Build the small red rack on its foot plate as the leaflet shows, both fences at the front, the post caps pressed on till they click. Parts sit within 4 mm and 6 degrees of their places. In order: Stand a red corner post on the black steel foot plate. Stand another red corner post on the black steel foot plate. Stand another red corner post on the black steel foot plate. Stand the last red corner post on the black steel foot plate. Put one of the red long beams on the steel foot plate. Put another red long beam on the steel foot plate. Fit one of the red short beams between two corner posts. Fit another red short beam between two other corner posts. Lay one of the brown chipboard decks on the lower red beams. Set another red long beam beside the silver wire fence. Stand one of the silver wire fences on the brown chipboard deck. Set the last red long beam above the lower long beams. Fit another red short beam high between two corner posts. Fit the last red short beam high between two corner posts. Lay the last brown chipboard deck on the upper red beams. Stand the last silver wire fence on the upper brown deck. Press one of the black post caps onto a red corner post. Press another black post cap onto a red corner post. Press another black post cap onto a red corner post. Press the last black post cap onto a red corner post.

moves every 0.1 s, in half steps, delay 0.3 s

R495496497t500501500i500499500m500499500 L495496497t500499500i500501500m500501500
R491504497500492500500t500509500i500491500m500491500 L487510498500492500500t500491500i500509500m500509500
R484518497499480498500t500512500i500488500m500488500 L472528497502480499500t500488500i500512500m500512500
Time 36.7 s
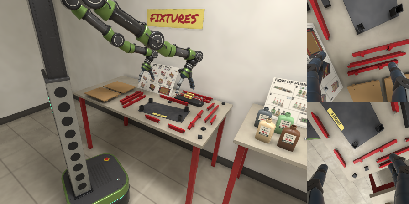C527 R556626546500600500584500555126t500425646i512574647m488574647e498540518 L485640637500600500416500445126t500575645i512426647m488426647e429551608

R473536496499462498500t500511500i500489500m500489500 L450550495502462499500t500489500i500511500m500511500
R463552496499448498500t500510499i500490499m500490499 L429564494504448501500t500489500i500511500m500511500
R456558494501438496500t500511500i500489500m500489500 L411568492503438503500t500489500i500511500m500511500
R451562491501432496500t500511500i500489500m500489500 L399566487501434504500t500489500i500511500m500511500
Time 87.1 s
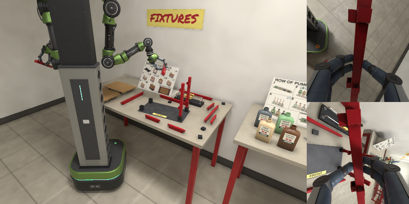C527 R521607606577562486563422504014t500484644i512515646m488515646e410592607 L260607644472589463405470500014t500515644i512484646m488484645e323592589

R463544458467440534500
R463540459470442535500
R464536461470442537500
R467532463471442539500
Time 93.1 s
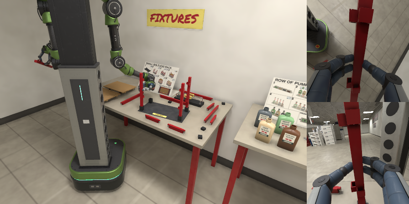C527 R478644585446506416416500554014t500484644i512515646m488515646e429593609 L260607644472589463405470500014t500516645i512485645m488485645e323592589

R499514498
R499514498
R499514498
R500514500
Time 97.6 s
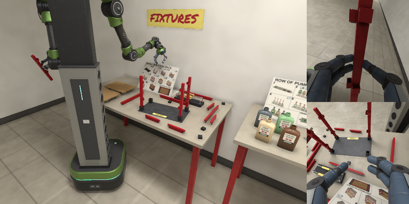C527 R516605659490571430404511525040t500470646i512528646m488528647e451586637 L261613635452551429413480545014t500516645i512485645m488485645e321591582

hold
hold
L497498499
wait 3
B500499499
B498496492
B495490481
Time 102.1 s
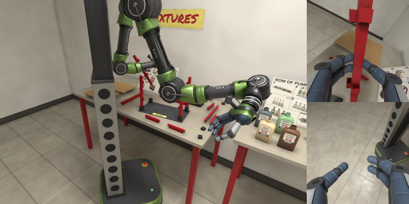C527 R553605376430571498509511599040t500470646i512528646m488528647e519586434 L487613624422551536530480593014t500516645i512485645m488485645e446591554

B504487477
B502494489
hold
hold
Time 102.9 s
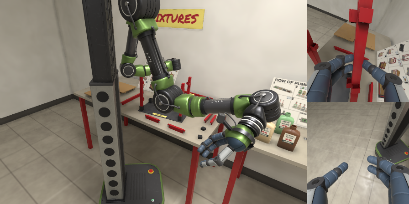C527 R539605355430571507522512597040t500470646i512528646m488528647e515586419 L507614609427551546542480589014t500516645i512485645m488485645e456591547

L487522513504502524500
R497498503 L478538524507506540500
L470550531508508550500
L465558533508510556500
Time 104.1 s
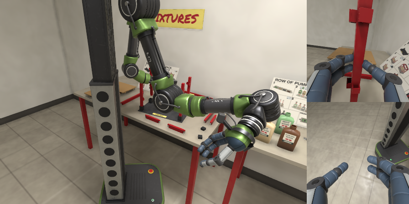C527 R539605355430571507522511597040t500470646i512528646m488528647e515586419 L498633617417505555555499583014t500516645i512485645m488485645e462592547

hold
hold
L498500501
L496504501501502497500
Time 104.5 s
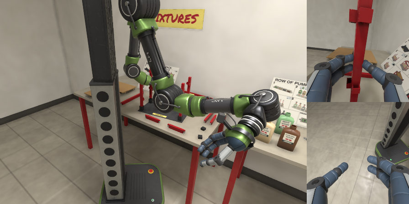C527 R539605355430571507522511597040t500470646i512528646m488528647e515586419 L498637618417505556556500583014t500516645i512485645m488485645e463592547

L496508501
L496512501
L496514501500502500500
L497514503
L499514503
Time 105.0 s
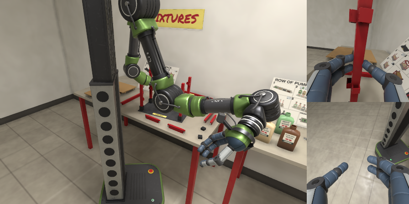C527 R539605355430571507522511597040t500470646i512528646m488528647e515586419 L498638618417505556556499583014t500516645i512485645m488485645e463592547

L498514501
L498514501
L498516501
L498516501
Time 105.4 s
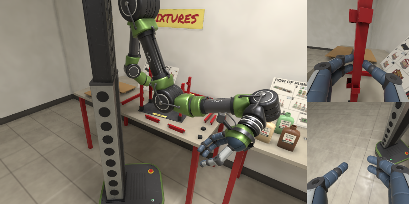C527 R539605355430571507522511597040t500470646i512528646m488528647e515586419 L498641618418505557557499582014t500516645i512485645m488485645e464592547

L498514501
L498514501
L498514501
L498514501t500474487m500519492
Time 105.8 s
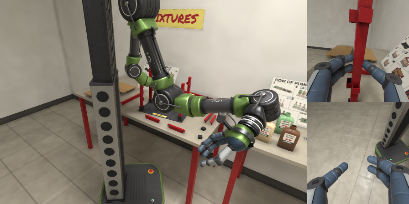C527 R539605355430571507522511597040t500470646i512528646m488528647e515586419 L498643618418505557557499582014t500516645i512485645m488485645e466592548

L498514501
L498514501
L498516501
L498516501
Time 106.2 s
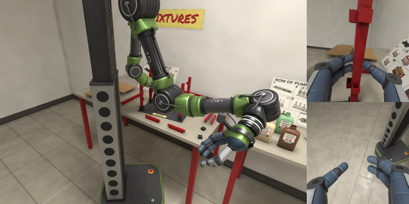C527 R539605355430571507522511597040t500470646i512528646m488528647e515586419 L498646618418505557557499582014t500516645i512484645m488484645e467593548

L498514501
L498514501
L499514503
L499514503
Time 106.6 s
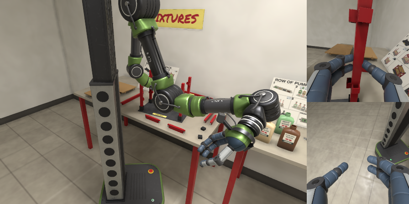C527 R539605355430571507522511597040t500470646i512528646m488528647e515586419 L498648618418505557557499582014t500515645i512484645m488484645e469593549

L498512501
L498500501
hold
hold
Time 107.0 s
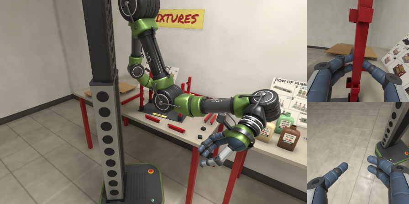C527 R539605355430571507522511597040t500470646i512528646m488528647e515585419 L498649618418504557557498582014t500515645i512485645m488484645e470593550

hold
hold
hold
L498500501
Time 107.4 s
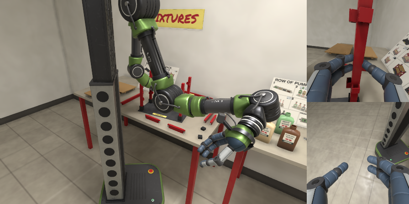C527 R539605355430571507522511597040t500470646i512528646m488528647e515586419 L498649618418505557557499582014t500515645i512485645m488484645e470593549

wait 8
Lt500484493i500513495m500512495
L496500501t500497499i500502499m500502499
Lt500501500i500499500m500499500
Lt500503500i500498500m500498500
Lt500503500i500497500m500497500
L500500500t500507500i500494500m500494500
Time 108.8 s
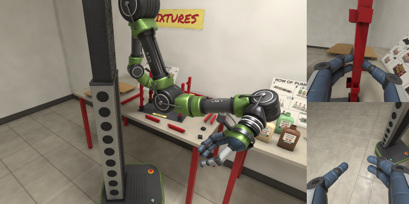C527 R539605355430571507522511597040t500470646i512528646m488528647e515586419 L498649618418505557557499582016t500516645i512483646m488483646e470593549

L510500492t500510500i500491500m500491500
L526500483i500493501m500493501
L543498471i500495501m500495501
R505500503499500498500 L556496467499502498500
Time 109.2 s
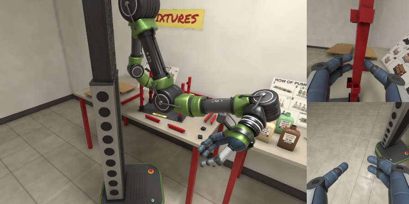C527 R539605355430571507522511597040t500470646i512528646m488528647e515586419 L498649618418505557557499582030t500524645i512477646m488477646e470593549

R544504513501496483500 L568488494492510490500
R586508524502490468500 L571476531487518479500
R618508532505488456500 L567458562479528469500
R631506539505488452500 L564442578474532460500
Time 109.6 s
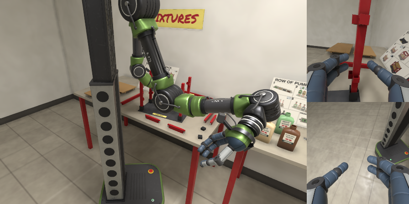C527 R541605355431572507522511597040t500470646i512528646m488528647e516585419 L506649613419506558558499581039t500529645i512473647m488473647e474593551

R632502543507492451500 L568426583473530456500
R629502546508494453500 L579416586474522454500
R625500547508494455500 L593416583477514455500
R620500544509496457500 L605420581480506458500
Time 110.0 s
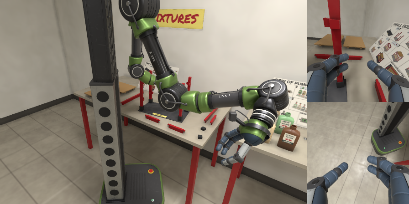C527 R561607360450587505517504598040t500470646i512528646m488528647e522583419 L518642624432529567569497572039t500529645i512473647m488473647e468593549

R614498544510496459500 L614426576483502461500
R609498544510498461500 L617430573484498463500
R607498543510498461500 L618432570484494465500
R604496541510498461500 L619432568484492465500
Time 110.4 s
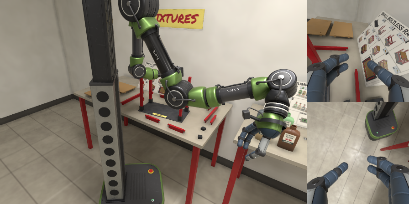C527 R582608368472596508514496599040t500470646i512528646m488528647e528580419 L535630637445552565571489570039t500529645i512473647m488473647e476593551

R602496542510498461500 L621432565485492467500
R602496542511498463500 L620430563483494468500
R603496544511498463500 L619428562481494468500
R602496542509498463500 L615426561482496470500
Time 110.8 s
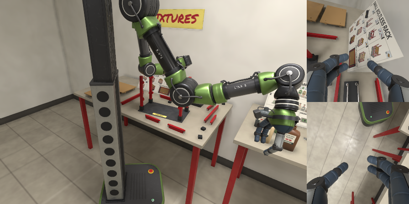C527 R600608374492599513511487599040t500470646i512528646m488528647e532578420 L554619648454567557565482574039t500529645i512473647m488473647e493592561

R588498538508500468500 L600432553483496474500
R571496531508500472500 L579444541485498480500
R544496519 L549462526
R520498508503500489500 L523480513495500491500
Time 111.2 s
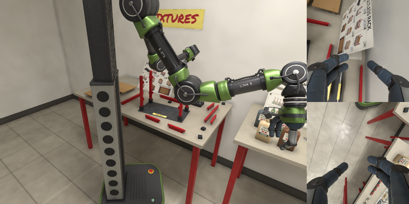C527 R617608381511598519507480598040t500470646i512528646m488528647e536576420 L574609658464579549559479578039t500529645i512473647m488473647e511585572

R505498503
L500496500
hold
hold
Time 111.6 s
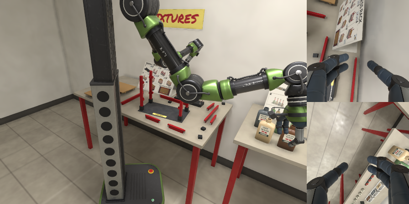C527 R623607384519596521506478597040t500470646i512528646m488528647e537575421 L580604661468584545558480579039t500529645i512473647m488473647e516582577

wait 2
R497504499 L497504499
R497512499e504512499 L497512499e503512501
R496526499e504526499 L497526499e504526501
R497538499e504540499 L498538501e505542503
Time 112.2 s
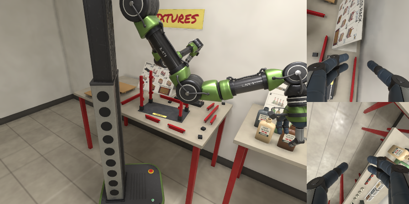C527 R623607384519596521506478597040t500470646i512528646m488528647e537575421 L580604661469584545558479579039t500529645i512473647m488473647e516582577

R498550501e504550499 L498550501e504550501
R498562501e502554499 L498562501e503554501
R498566501e500556500 L498566501e500556500
R498562501e500556500 L497562499e502556499
